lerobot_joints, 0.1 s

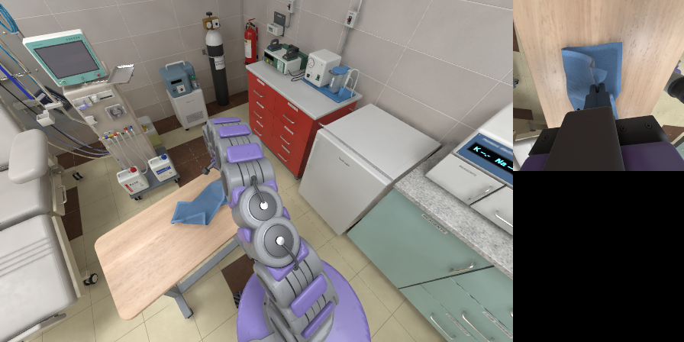R joints -16 21 10 16 -12 18 61, 633 37 952, -3 -3 -100, -82 -56 4, 4. Torso joints 208. Base. Head -22 52. Camera 45 114 1750, 57 -23 -79, -38 -93 0
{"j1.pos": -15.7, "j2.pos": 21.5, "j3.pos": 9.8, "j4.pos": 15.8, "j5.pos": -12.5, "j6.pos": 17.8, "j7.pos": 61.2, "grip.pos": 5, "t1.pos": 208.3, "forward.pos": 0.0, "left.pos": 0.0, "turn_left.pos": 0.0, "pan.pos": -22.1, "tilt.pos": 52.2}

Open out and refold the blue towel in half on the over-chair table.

{"j1.pos": -14.0, "j2.pos": 21.7, "j3.pos": 10.4, "j4.pos": 16.8, "j5.pos": -13.8, "j6.pos": 16.2, "j7.pos": 62.1, "grip.pos": 0, "t1.pos": 208.3, "forward.pos": 0.0, "left.pos": -0.1, "turn_left.pos": 0.0, "pan.pos": -22.1, "tilt.pos": 52.2}
